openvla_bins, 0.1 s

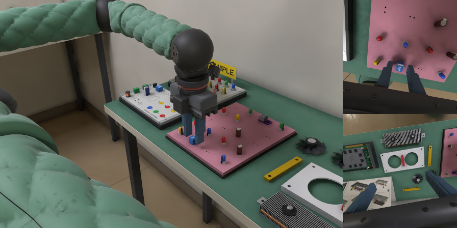R 321 -41 461, 5 86 50, -68 -34 65, 110. L 53 48 778, 5 86 50, 60 38 -70, 31. Base. Camera 459, -5 -86 -50

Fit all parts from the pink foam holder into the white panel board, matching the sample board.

128 128 128 128 128 128 255 128 129 129 128 128 128 73 128 128 128
